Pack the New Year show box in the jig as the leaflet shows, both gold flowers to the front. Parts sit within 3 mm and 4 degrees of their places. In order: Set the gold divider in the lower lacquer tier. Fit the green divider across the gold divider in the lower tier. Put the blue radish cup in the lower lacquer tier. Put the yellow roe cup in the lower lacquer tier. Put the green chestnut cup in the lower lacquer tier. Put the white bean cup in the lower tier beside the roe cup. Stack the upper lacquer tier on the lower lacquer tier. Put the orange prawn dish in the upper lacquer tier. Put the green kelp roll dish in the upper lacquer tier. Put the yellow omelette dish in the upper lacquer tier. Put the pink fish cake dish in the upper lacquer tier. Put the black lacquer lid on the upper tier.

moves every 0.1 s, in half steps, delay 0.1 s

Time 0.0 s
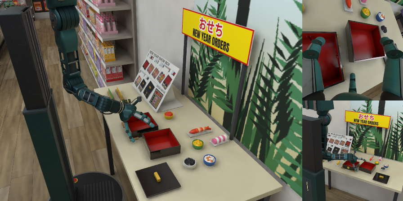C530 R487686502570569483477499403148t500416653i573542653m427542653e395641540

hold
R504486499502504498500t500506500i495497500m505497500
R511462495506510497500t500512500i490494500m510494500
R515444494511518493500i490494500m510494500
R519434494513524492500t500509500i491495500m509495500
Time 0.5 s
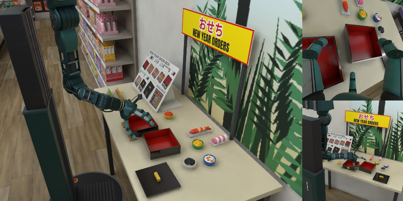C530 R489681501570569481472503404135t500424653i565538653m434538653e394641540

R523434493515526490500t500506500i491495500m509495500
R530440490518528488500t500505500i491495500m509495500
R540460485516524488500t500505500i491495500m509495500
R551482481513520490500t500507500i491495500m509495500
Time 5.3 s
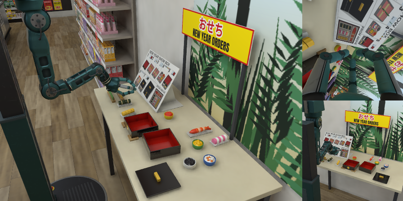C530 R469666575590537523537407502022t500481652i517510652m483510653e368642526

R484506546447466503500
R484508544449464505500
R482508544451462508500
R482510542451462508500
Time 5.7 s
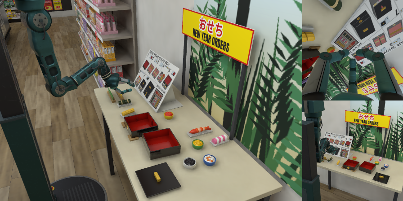C530 R464668586581551530531420552022t500481652i517510652m483510653e377641534

R483514540450460510500
R481518540452458510500
R481518540454458512500
R481520540456458514500
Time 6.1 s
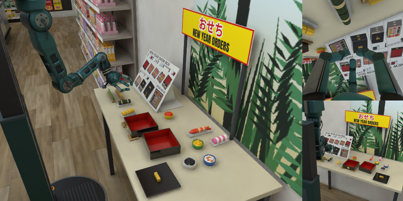C530 R460672595567568531515447584022t500481652i517510652m483510653e383640542

R481520538458456515500
R481520538460454515500
R481520540461452517500
R478520542461452519500
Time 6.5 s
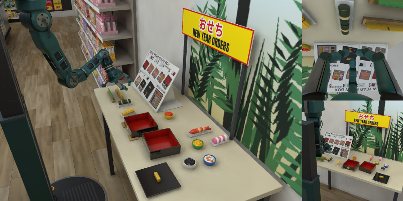C530 R455677602551581528492472596022t500481652i517510652m483510653e386638549

R478520542463452521500
R480522542465450522500
R480524544469450524500
R478524545471450524500
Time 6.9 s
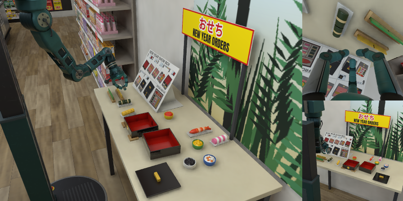C530 R450682611528594518459495591022t500481652i517510652m483510653e391634559

R476524547473452525500
R475526549475454525500
R476524545479458521500
R479520538486468516500
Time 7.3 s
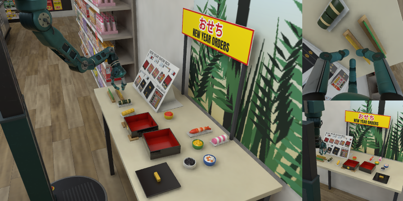C530 R444688622504600503427501569022t500481652i517510652m483510653e397624575

R487512522495482509500
hold
hold
hold
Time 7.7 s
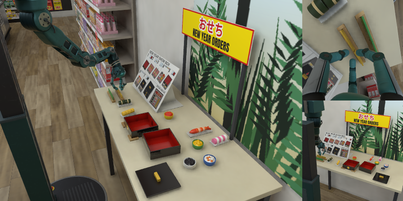C530 R442690624500600500422500562022t500481652i517510652m483510653e397621578

hold
hold
R498518500
R496534499
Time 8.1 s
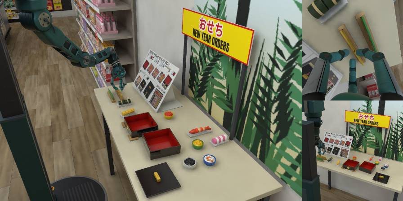C530 R442690624500600500422500563022t500481652i517510652m483510653e397621578

R498534502
R500526502
R500516500
hold
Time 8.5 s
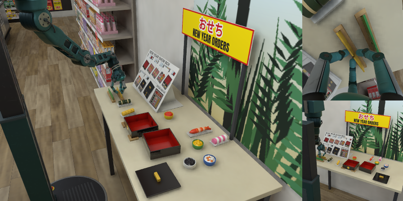C530 R441697624500600500422500563022t500481652i517510652m483510653e398619580

hold
hold
Rt500502501i498499501m503498500
Rt500504501i497498501m505497500
Rt500505500i496498500
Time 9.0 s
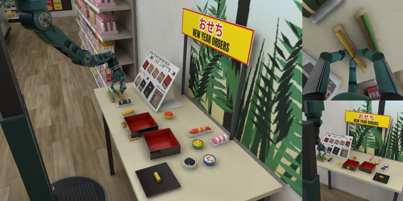C530 R441697624500600500422500563020t500482653i516509653m484509653e398619580

Rt500506500i495497500m505497500
Rt500506500i495497500m505497500
Rt500505500i495497500m505497500
Rt500506499i495497499m506497499
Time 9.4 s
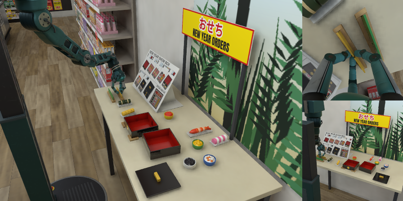C530 R441697624500600500422500563008t500488653i511507653m490506653e398619580

Rt500506499i499499499m502499499
Rt500503498i495497497m505497497
Rt500508495i487492492m512493492
Rt500513492i479488487m519489488
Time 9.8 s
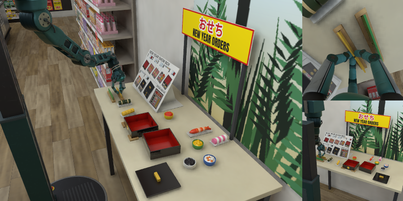C530 R441697624500600500422500563003t500492652i511506653m493504652e398619580

Rt500515491i477487485m520488486
R500496500
R500484500
R500470500
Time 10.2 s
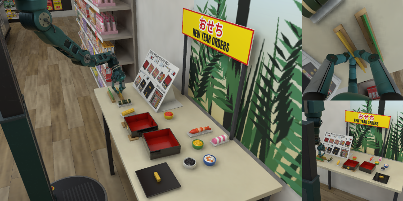C530 R441695624500600500422500563000t500493651i510506653m494503652e398620579

R500464498
R503464494
R512470471
R524474443
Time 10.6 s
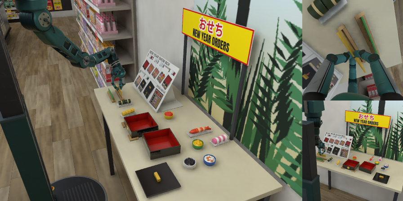C530 R442689624500600501422500563000t500493651i510506653m494503652e397622577

R533474420
R538470410502500500500
R539470404
R539470404502500502500
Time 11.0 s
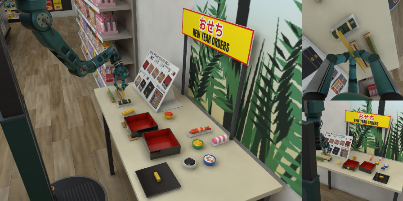C530 R450682603500600502422499563000t500493651i510506653m494503652e397631561

R539474406
R538478408502498500500
R539484406502498500500
R541488403502500500500
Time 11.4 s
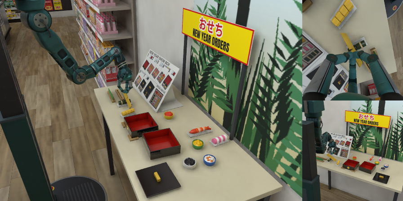C530 R458677586499600504422497562000t500493651i506504651m495503652e397634553

R539494406i482490487
R524498441
R509500481500500500500
hold
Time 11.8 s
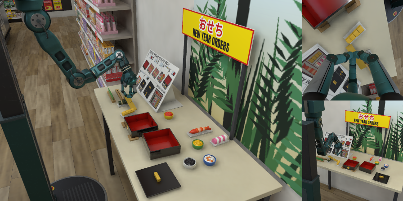C530 R464676570498600505422496562000t500493651i506504651m495503652e397636545

Ri483490488m518490487
Rt500506497i491495495m509495494
Rt500499500i499499499m502499499
Rm501499499
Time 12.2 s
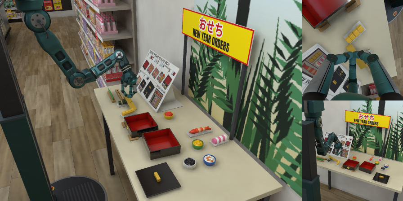C530 R464676570498600505422496562000t500493651i507504651m494503652e398636545

R502512512508498501500t500495500i503502500m497502500
R504530531520494505500t500482501i516509501m484509501
R505540541527492506500t500472501i523513501m478513501
R506542543530492504500t500471501i527516501m472516501
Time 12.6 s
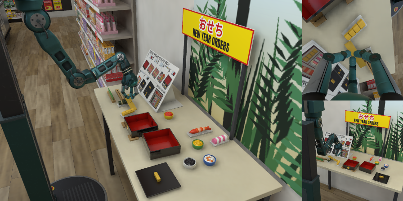C530 R465680575496599514420488559017t500482652i514508652m487508652e398636544

R505542541530492504500t500481500i519511500
R505540537527492506500
R503526527520494503500
hold
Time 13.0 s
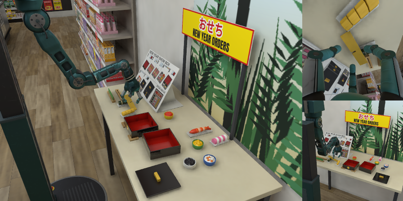C530 R466689584490593534417473550069t500457653i537521652m463521653e399636543

R500502502502500500500i499500500m500500499
hold
Rt500501500
hold
R499508504497498504500
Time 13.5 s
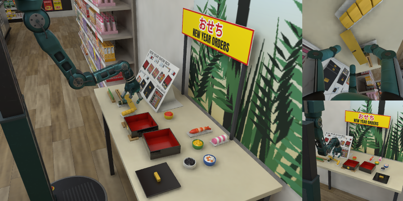C530 R466689585490593535417473549068t500457653i537521652m463521652e399636543

R501520510493496507500
R500528512493496507500
R498530512495498505500
R497526510497498504500
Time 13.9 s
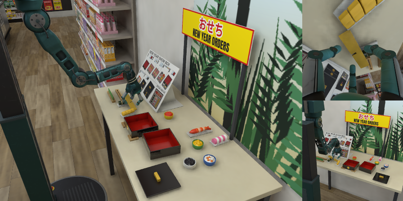C530 R466694586485594531418471549068t500458653i536521652m463521652e401635545

R497518506
R497510504
R500504502
hold
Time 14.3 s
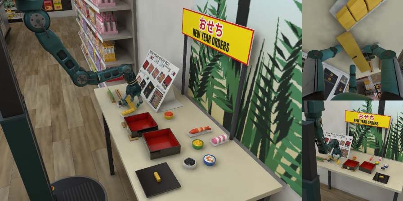C530 R465697588484594530418470548068t500458653i536521652m463521652e402634546

hold
Rt500502500i499499500m501500500
Rt500507500i494497500m505497500
Rt500513500i490494500m510494500
Rt500513500i490494500m510494500
Rt500506500i496497500m509495500
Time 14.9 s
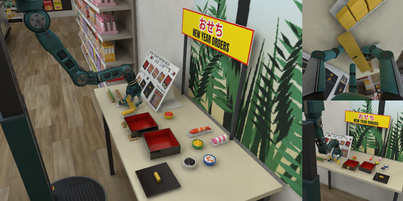C530 R465697588484594530418470548052t500467653i530517653m469518652e402634546

Rm504498500
Rm504498500
Rt500505498i494496498m503498499
Rt500509497i490494496m508496497
Rt500511496i486492495m511494495
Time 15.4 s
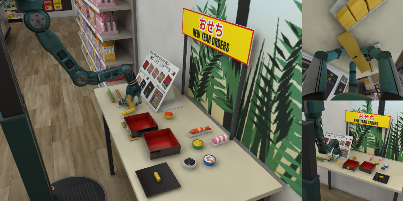C530 R465697588484594530418470548044t500472652i529516653m474515653e402634546

hold
R498494502t500507498m508496497
R497486504m506497498
R497476506494500497500t500504499i490494497m504498499
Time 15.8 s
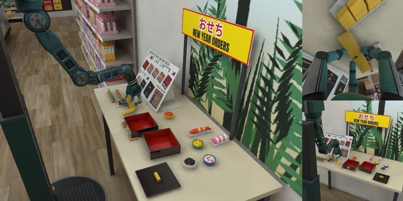C530 R465697588484594530418470548037t500476651i527516652m479512650e402634546

R499468506485500492500t500504499i490494497m504498499
R499464506476500487500t500503499i492495497m502499499
R497462506470500486500t500502500i493496498m501500500
R497462504470500486500t500500501i495497498m499501501
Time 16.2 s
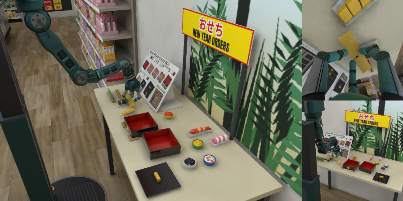C530 R465691588490597521416480551032t500478651i525515652m480511650e401634549

R499466504472500484500t500499500i496498498m498501501
R500478502479500489500t500499500i497499499m497502501
R500490500t500498500i498499499m497502501
R500498500498500500500
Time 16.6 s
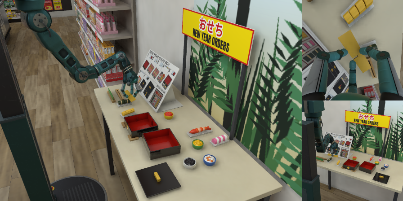C530 R465684589500600501415500553035t500477651i525515652m479512651e400632554

R500500500t500500501i497498499m499500500
Rt500501500i496498499m501499500
R503500480500504500500t500502499
R506502454502512500500t500497500i500500501m500500501
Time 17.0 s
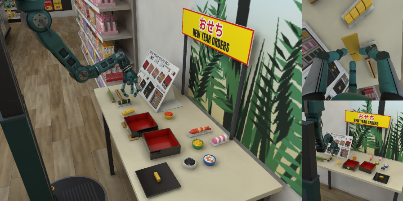C530 R465684588500600500415500553034t500476652i523513651m477513651e400633554

R506502424502518502500
R505500432502516502500
R501500466
hold
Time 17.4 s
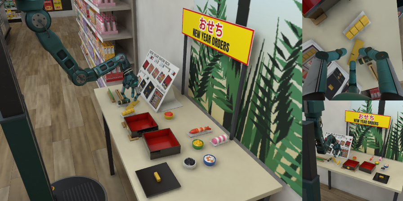C530 R466684575499600502422499562037t500473652i523513652m477513652e399635548

hold
R500500502
hold
Rt500493503i506504502m494504502
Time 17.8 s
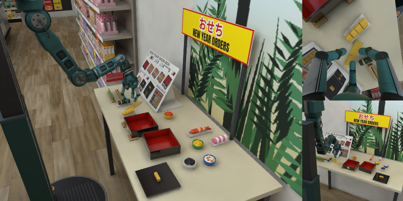C530 R466684575499600501422499562037t500473652i523513652m477513652e399635548

Rt500475506i521512505m479512505
Rt500458504i536521503m468518504
Rt500458499i536521500m458524498
Rt500469496i528516496m468518496
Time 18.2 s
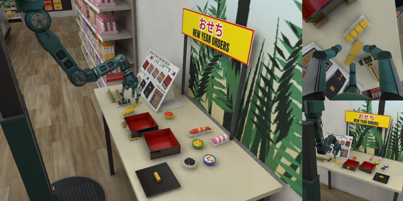C530 R466684575499600501422499562079t500450658i541524657m460523657e399635548

Rt500482495i519511495m480512495
Rt500490497
hold
hold
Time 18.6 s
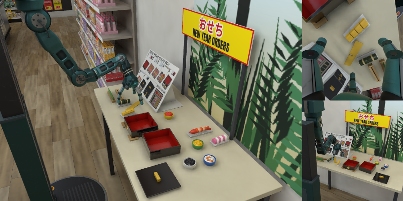C530 R466684575499600501422499562148t500417653i571541653m428542653e399635548

Rt500514500i495497500m505497500
Rt500516500i490494500m510494500
Rt500512500i490494500m510494500
Rt500506500i490494500m510494500
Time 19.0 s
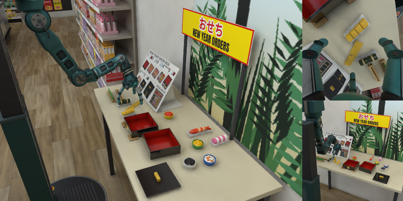C530 R466684575499600501422499562131t500430653i565538653m435538653e399635548

Rt500503500i490494500m510494500
Rt500504500i490494500m510494500
Rt500505500i490494500m510494500
Rt500506500i490494500m510494500
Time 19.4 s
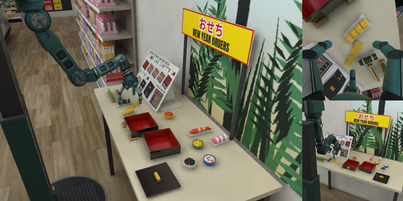C530 R466684575499600501422499562109t500434653i553531653m446531653e399635548

Rt500507500i490494500m510494500
Rt500508500i490494500m510494500
Rt500508499i490494496m510494496
Rt500509500i490494492m510494492
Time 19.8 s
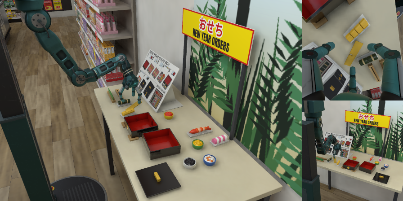C530 R466684575499600501422499562089t500442653i543525653m456525653e399635548

Rt500508500i496498497m504498497
Rt500511497i497498495m503498495
Rt500512492
Rt500502500i495497497m505497497
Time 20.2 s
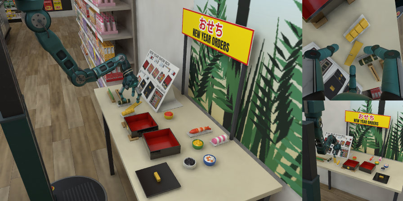C530 R466684575499600501422499562066t500455651i534520646m466520646e399635548

Rt500507501i489494495m511494495
Rt500502497i501500500m499500500
R499506508500498500500t500509495i496498499m504498499
R499516520500496500500t500510494i494496498m507496498
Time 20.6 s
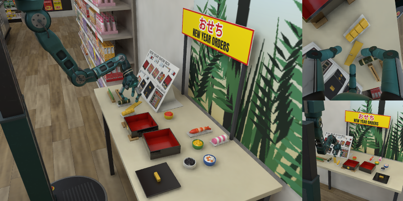C530 R466684575499600501422499562053t500462648i529517643m471517643e399635548

R498522528500494500500t500499498i504502501m496502501
R500524532500492500500
R500524532500494498500
R500524532498494498500
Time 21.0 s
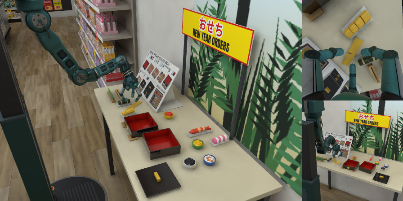C530 R466688581499600501419499559052t500464644i529517644m471517644e400634550

R498524530498492500500
R498524530500492500500
R499518524
R498508512500498500500
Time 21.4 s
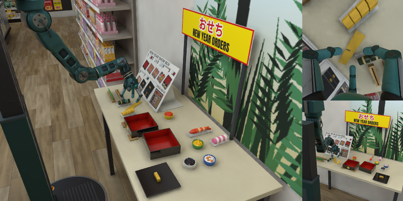C530 R465693587500600500416500554059t500462644i533519644m467519644e401632554

R500502502
hold
hold
hold
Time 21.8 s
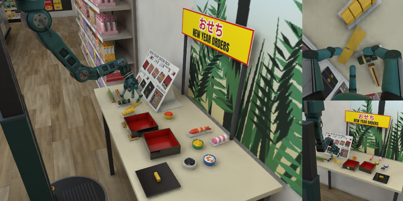C530 R465695589500600500416500554059t500462644i533519644m467519644e401632555

R500514498
R501528496
R502534498500500498500
R502530498
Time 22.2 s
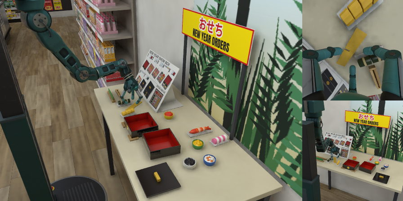C530 R465698588500600500416500554059t500462644i533519644m467519644e401632555

R500524500
R500518500
R500510500
R500504500
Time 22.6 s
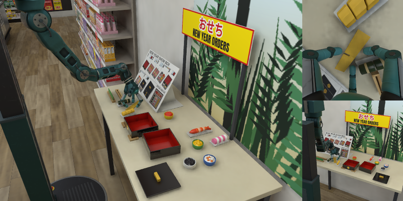C530 R466703588500600500416500554059t500462644i533519644m467519644e402631555

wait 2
R500504500t500502499i499499500m501499500
R500506500t500505497i495497498m505497498
Rt500507496i491495497m509495497
R500506500t500507497i491495497m509495497
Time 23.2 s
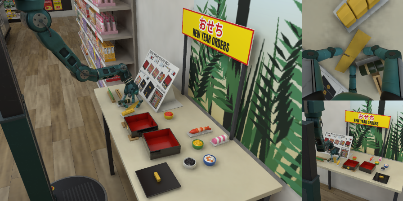C530 R466704588501600500416500554054t500465643i531518643m469518643e402631555

hold
Rt500502499i498499499
Rt500499500i502501500m498501500
Rt500498500
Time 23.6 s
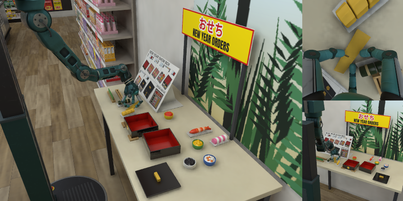C530 R466704588501600500416500554041t500470641i525514641m475514641e402631555

Rt500499499i501501499m499501499
R500504500t500497499i504503498m496503498
R498506500
R498504500500500502500
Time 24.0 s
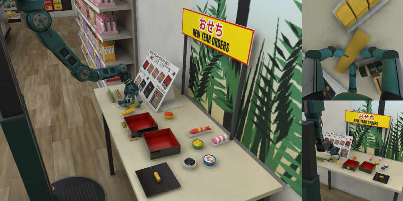C530 R466705588501600500416500554047t500467640i527516640m473516640e402631555

Rt500500499m497502500
Rt500500499m498501500
R500500500t500501497i499499497m500500497
R500504500t500502498i498499499m502499499
R502508500t500505498i495497498m506497498
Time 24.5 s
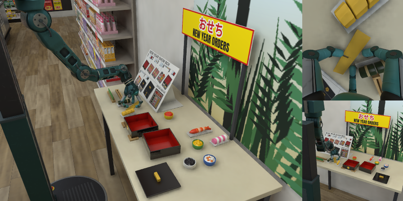C530 R465705588500600500416500554051t500467638i529517639m470517638e402631556

Rt500506498i493496498m508495498
Rm506497498
Rt500501499i500500499m500500499
Rt500500501i503501500m497501500
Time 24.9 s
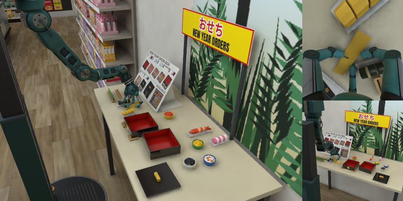C530 R466706588500600500416500554043t500469636i525515637m475515637e403631556

Rt500501500i502501500m498501500
Rt500503499i499499499m501499499
Ri496498498m504498498
R498498500t500503499
R498494500
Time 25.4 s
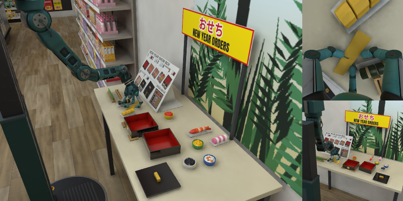C530 R466706588500600500416500554044t500469636i526515636m474515636e403631556

R500488500t500504499
R502482500t500505498i497498499m503498499
R500480500
R500478500t500507497i496497498m504497498
